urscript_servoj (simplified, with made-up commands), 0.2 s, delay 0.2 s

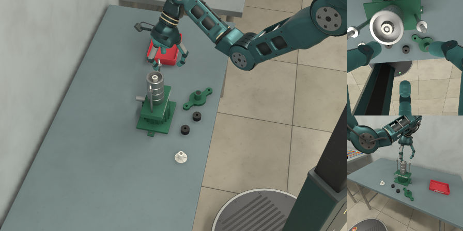R joints -13 31 84 41 -105 112, 519 176 283, 0 -1 -100, 11 -99 1, 73, tips 0 -45 152, 39 22 152, -39 22 152. Torso joints 834. Base. Camera -356 781 1363, 49 -36 -79, -59 -81 0
servoj([-0.2338, 0.5489, 1.4587, 0.7163, -1.8305, 1.9469])
rq_move(129)
set_thumb([0.000, -0.045, 0.152])
set_index([0.039, 0.022, 0.152])
set_middle([-0.039, 0.022, 0.152])
set_torso([0.834])
set_base([0.000, 0.000, 0.0000])

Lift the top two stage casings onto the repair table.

servoj([-0.3132, 0.6052, 1.2989, 0.7077, -1.7448, 1.8745])
rq_move(128)
set_index([0.039, 0.023, 0.152])
set_middle([-0.039, 0.023, 0.152])
set_base([0.000, 0.000, 0.0002])
